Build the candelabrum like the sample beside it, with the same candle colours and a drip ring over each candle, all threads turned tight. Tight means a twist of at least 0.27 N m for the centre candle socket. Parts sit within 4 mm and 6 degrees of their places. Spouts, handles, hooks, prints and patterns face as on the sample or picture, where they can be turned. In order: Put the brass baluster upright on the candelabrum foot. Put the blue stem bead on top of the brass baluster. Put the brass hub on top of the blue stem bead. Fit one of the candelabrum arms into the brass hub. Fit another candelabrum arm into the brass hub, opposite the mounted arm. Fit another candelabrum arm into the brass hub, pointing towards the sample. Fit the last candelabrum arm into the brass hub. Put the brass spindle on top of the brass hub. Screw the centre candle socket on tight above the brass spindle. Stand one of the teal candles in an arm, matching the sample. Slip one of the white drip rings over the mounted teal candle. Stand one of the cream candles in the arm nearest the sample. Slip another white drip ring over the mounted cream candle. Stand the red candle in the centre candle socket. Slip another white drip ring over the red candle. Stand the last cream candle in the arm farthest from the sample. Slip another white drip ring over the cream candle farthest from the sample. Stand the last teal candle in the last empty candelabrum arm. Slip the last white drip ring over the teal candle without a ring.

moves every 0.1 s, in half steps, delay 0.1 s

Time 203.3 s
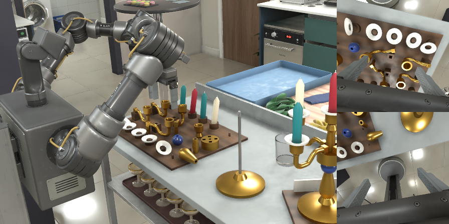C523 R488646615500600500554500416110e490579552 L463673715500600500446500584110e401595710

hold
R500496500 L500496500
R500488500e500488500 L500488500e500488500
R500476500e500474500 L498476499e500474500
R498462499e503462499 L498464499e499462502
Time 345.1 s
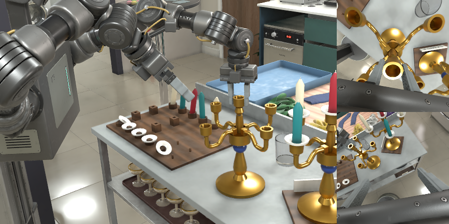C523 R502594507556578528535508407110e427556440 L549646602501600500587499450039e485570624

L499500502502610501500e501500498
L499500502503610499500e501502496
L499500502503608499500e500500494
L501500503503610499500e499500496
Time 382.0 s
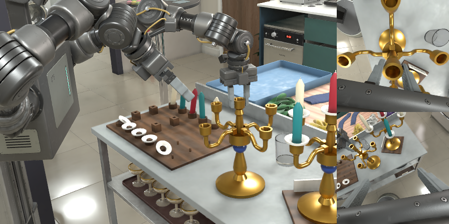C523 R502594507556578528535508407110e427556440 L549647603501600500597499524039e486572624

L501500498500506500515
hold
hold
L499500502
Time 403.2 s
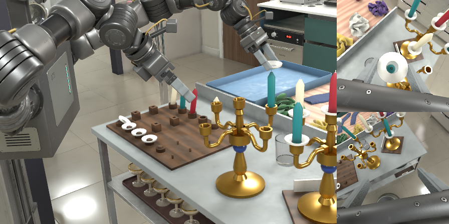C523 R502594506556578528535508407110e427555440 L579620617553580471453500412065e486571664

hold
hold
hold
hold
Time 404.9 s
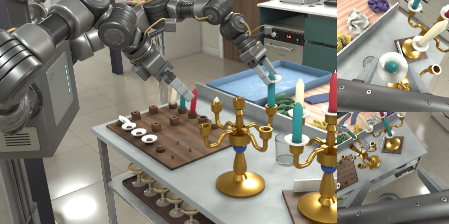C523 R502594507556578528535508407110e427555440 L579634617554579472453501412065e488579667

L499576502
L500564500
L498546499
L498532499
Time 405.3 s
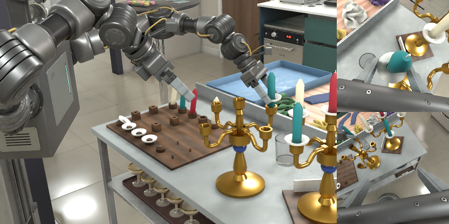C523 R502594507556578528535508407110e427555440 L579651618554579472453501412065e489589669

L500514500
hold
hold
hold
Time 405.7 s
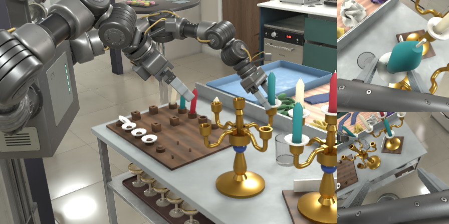C523 R502594507556578528535508407110e427555440 L579654617555579472453501412065e490591670

hold
L500504500499500502514
hold
hold
L500500500
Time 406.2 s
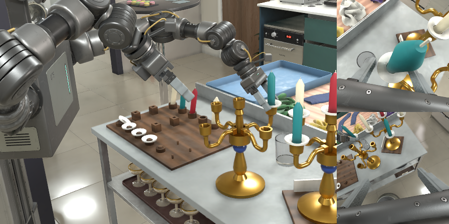C523 R502594507556578528535508407110e427555440 L579655617554579472453501412079e490591669

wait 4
L499498502
hold
hold
hold
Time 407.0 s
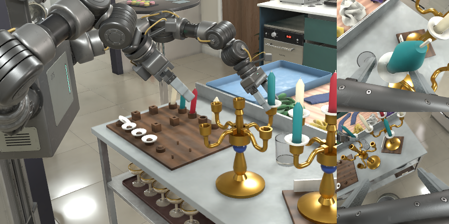C523 R502594507556578528535508407110e427555440 L579655618554579472453501412079e489591670

L485480508
L470458516
L457446531
L448450547e467458565
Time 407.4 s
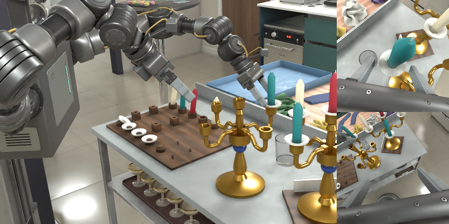C523 R502594507556578528535508407110e427555440 L575649620554579472453501412079e488588673

L444468571501500503500e459470577
L443488587503500505460
L442500597503500505460
L444502598503500505460
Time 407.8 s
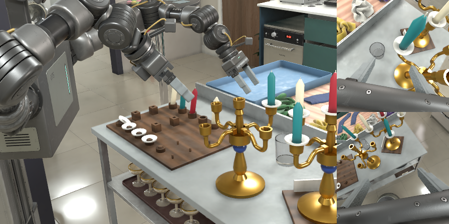C523 R502594507556578528535508407110e427555440 L564644635553580473453501412079e480583689

L444506600503500505466
L446508600503500505500
L450512600503500505500
L456518601503500505500
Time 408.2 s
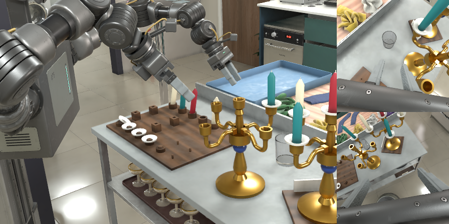C523 R502594507556578528535508407110e427555440 L552645656551582475454502411038e468584706

L460526601502500507500e443512555
L466532602e450512545
L472538602503500505500
L477544602503500505500
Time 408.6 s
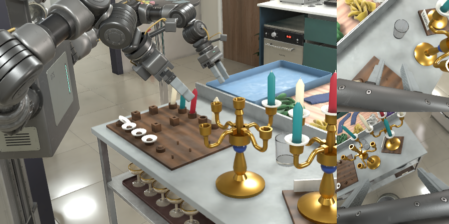C523 R502594507556578528535508407110e427555440 L544651677548584476453501412038e457586718

L479548600503500505500
L484550600
L484552598503500503500
L484552598503498505500
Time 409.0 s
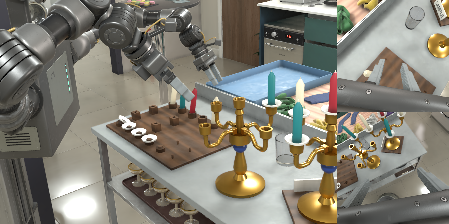C523 R502594507556578528535508407110e427555440 L540661698545586477453501412038e449592724

L485554594503498505500
L488554586503500503500
L495550557
L502544528502500501500
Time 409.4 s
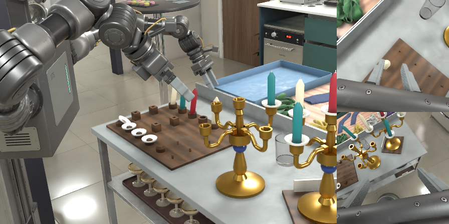C523 R502594507556578528535508407110e427555440 L538672717543588479453501412038e447597726

L503528505
hold
hold
hold
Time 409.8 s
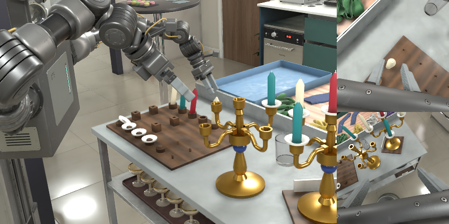C523 R502594507556578528535508407110e427555440 L538677718542588479453501412038e448599725

hold
L504520501
L508542500499500497500
L511556497
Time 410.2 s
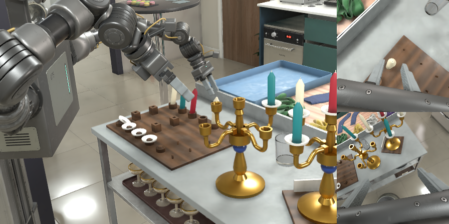C523 R502594507556578528535508407110e427555440 L539679718543588479453501412038e449600725

L512558495
L510554495
L508544496
L506534495
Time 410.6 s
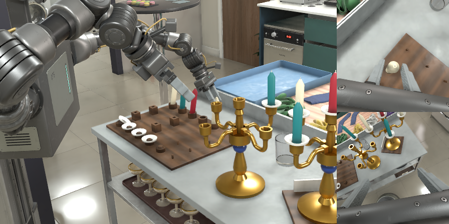C523 R502594507556578528535508407110e427555440 L541691717543588478453501412038e452606723

L505526497
L503516497
hold
hold
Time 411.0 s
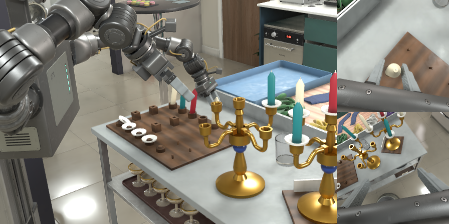C523 R502594507556578528535508407110e427555440 L542696717543588478453501412038e454609721

L497500501500500500462
hold
hold
hold
hold
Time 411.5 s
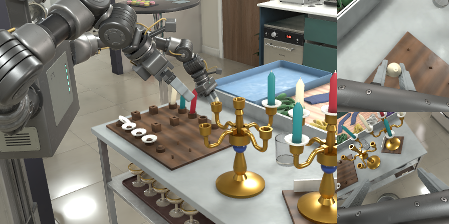C523 R502594507556578528535508407110e427555440 L542696717543587478453501412024e454609721

hold
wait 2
L500476500e497482503
L501450498e492468506
L503434490e492464506
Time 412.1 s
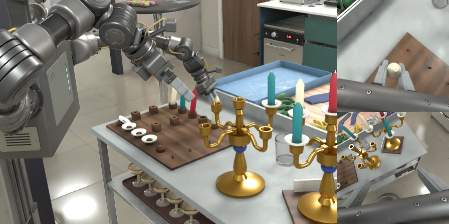C523 R502594507556578528535508407110e427555440 L542693717543587479453501412023e454608722

L505434476e496468505
L512436449498500499500e500470500
L520438422e511468491
L525440407499500497500
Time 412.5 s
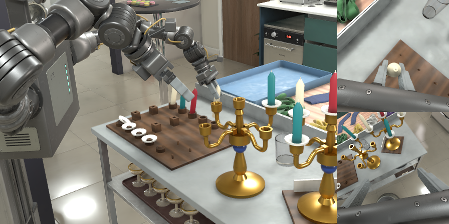C523 R502594507556578528535508407110e427555440 L543679710544587478454501411023e452601723

L526442403
L526440403499500497500
L526438403
L526438403499500497500
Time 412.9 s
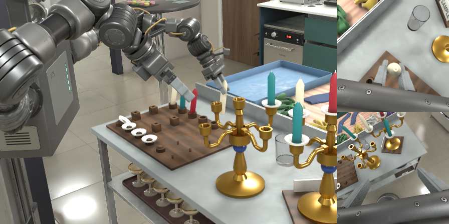C523 R502594507556578528535508407110e427555440 L549667690545586478454501411023e457595719

L526440403497502497500
L526440403e536464459
L524438403499500497500
L527436401499500497500
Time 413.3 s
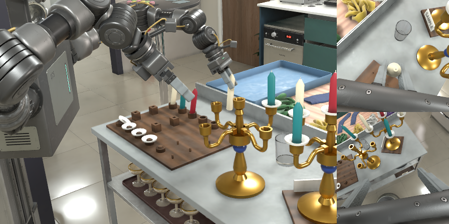C523 R502594507556578528535508407110e427555440 L555653667547585476453501412023e466587709

L526438403
L526440403499500497500
L525440405499500497500
L524440403499500497500
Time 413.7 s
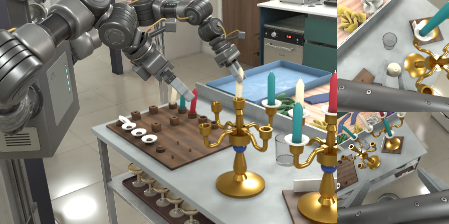C523 R502594507556578528535508407110e427555440 L560641650548584476453501412023e473582700

L524440405499500497500
L525438405
L525438405499500497500
L526440403499500496500
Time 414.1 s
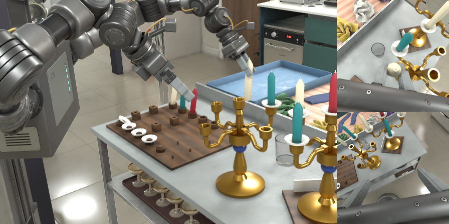C523 R502594507556578528535508407110e427555440 L565629630549583475453501412023e480575685

L524442403497500495500
L521448398
L518460397499500497500
L509482392499500497500
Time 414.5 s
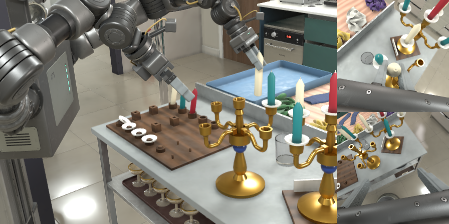C523 R502594507556578528535508407110e427555440 L570617606551582474453501412023e485567660

L502504387
L494526391499500496500e509510425
L489540396497500495500e510516436
L487544408
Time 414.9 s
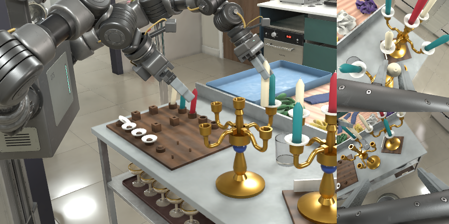C523 R502594506556578528535508407110e427555440 L570620585553581473453501412023e487568646

L488542423
L492540451
L495536477
L497524495
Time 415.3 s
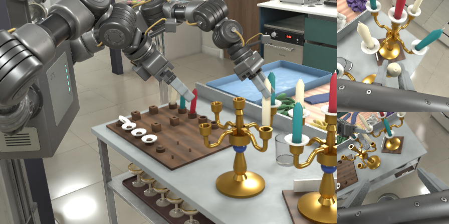C523 R502594506556578528535508407110e427555440 L568628571553580473453501412023e488573635

L499506502
hold
hold
hold
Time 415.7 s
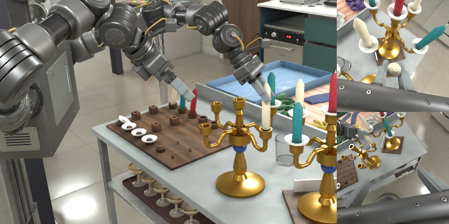C523 R502594507556578528535508407110e427555440 L568630571553580472453500412023e489574635

hold
L499500502
L499508502
L499518502
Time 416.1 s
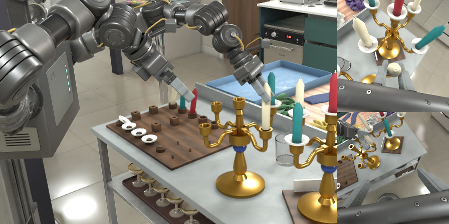C523 R502594507556578528535508407110e427555440 L567631571553580472453501412023e489574636

L499524502
L499524502
L500528500
L500530500
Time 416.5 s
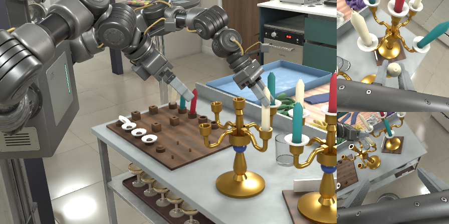C523 R501594507556578528535508407110e427555440 L567635571554580472453501412023e490577637

L500530500
L500530500
hold
hold
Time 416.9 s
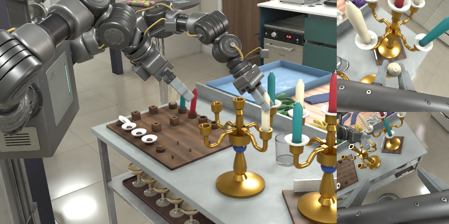C523 R502594507556578528535508407110e427555440 L567638571554580472453501412023e490579637

L502518501
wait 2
L502510501
L502506501
L502502501
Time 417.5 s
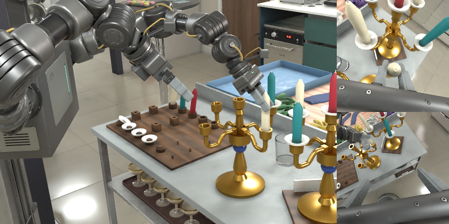C523 R501594507556578528535508407110e427555440 L567638571554579472453501412023e490579637

L502502501500500500514
hold
L500502500
hold
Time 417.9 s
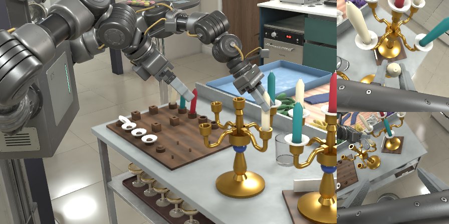C523 R502594507556578528535508407110e427555440 L567638571554580472453501412037e490579637

hold
hold
hold
L475498513
L451498529
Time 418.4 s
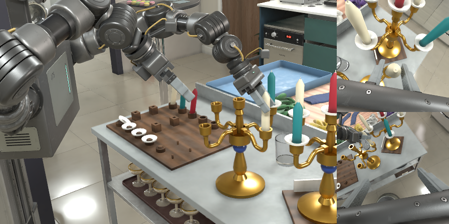C523 R502594507556578528535508407110e427555440 L567638571554580472453501412037e490579637

L438496550
L437492568
L449488589
L465482604499500502540
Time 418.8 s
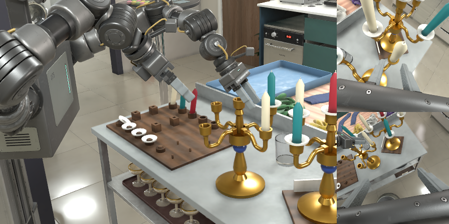C523 R502594507556578528535508407110e427555440 L556637580554579472453501412037e489577653

L475480614499500502540
L477480614499502502540
L475480614501502503539e458490600
L475478614e451488596
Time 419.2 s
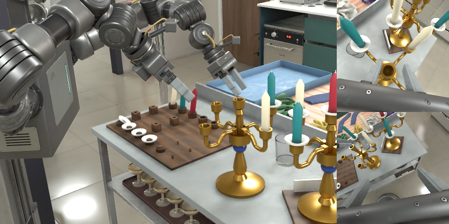C523 R502594507556578528535508407110e427555440 L549633605554579471453500412062e481574681

L475478614
L475480614500498500500
L473484613
L469488612
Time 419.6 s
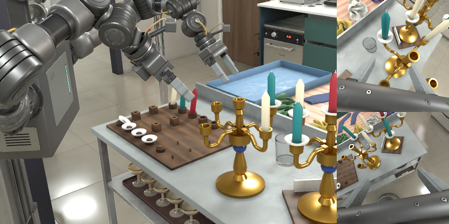C523 R502594507556578528535508407110e427555440 L545629626554580472453500412079e473574696

L460500609
L451512602e427520578
L442528593
L434542582
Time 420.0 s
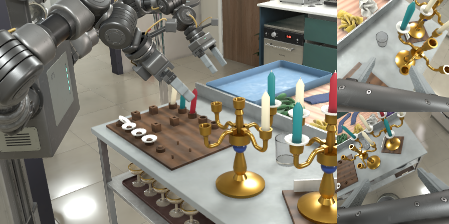C523 R502594507556578528535508407110e427555440 L537629649554580472454500411079e459578713

L428558570
L425566558
L425574546
L424578537
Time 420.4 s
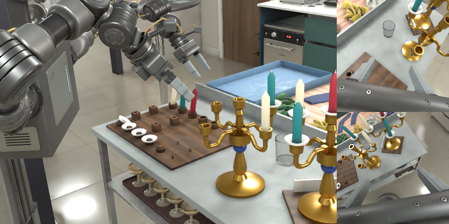C523 R502594507556578528535508407110e427555440 L522639664554580472454501411079e443588727

L423580532
L420580534
L420580534
L420580534
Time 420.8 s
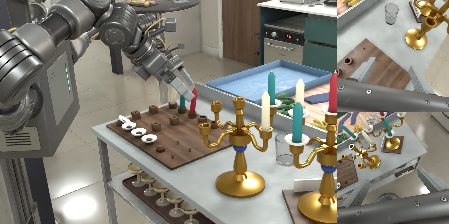C523 R502594507556578528535508407110e427555440 L506656672554580472454501411079e426598735

L423580532
L423580532
L422580534
L422578534e408520500
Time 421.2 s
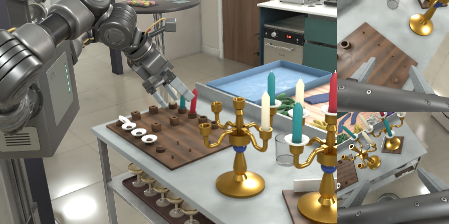C523 R502594507556578528535508407110e427555440 L490673679554580472454501411079e407605739

L422580534
L423580532
L423582532
L432580529e470490497
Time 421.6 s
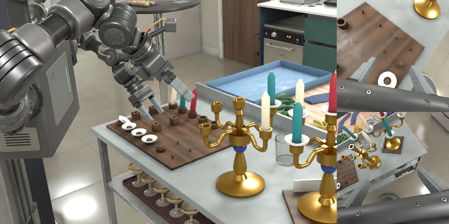C523 R502594507556578528535508407110e427555440 L472692687554580472454500411079e387608738

L457568518500498500500e512486502
L483554507e539494504
L499530502e530500503
hold
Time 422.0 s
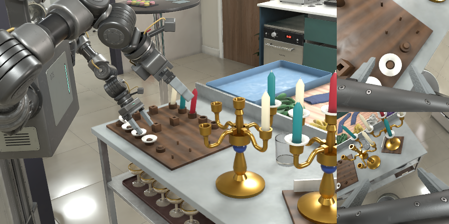C523 R502594507556578528535508407110e427555440 L464704690554580473454500411079e390606739

L500500500
hold
hold
L504514499
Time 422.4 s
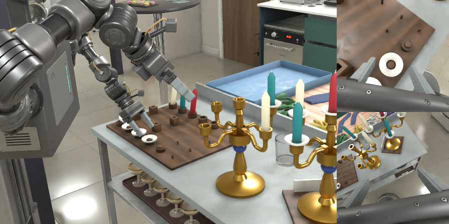C523 R502594507556578528535508407110e427555440 L464706690554580473454500411079e391606739

L511528497
L512538495
L509536497
L506530495
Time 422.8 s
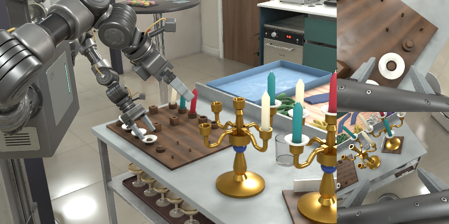C523 R502594507556578528535508407110e427555440 L466710690554580473454500411079e398608739

L505522497
L501512498
hold
hold
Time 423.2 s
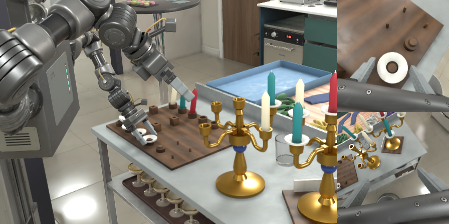C523 R502594507556578528535508407110e427555440 L466715689554580473454500411079e405610739

L500498500500500500497
hold
hold
L500500500500500500497
hold
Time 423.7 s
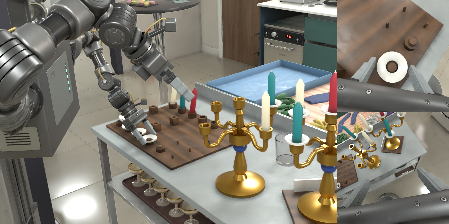C523 R502594507556578528535508407110e427555440 L466715689554580473454500411076e405610739

L500500500500500500497
hold
L500500500500500500497
hold
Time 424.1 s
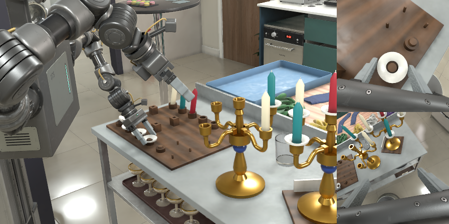C523 R502594507556578528535508407110e427555440 L467715689554580473454500411067e405610739

L500500500500500500497
hold
L500500500500500500497
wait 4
L500476500
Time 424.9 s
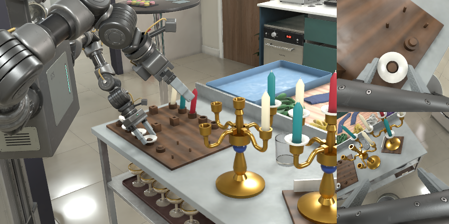C523 R502594507556578528535508407110e427555440 L467715689554580473454500411065e405610739

L503450497e455482505
L514434490e459478504
L527430481
L547424469
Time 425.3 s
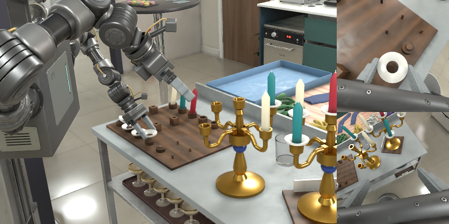C523 R502594507556578528535508407110e427555440 L468707688554580473454500411065e398607739

L565420460
L573418454
L571418453
L569418454500502500500
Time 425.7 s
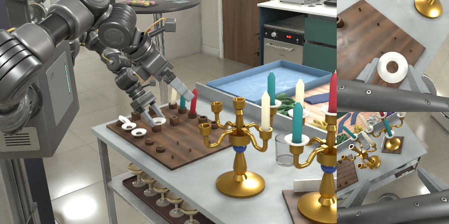C523 R502594507556578528535508407110e427555440 L480690681554580473454500411065e402606739

L569418454
L569420454
L569420454
L571418455
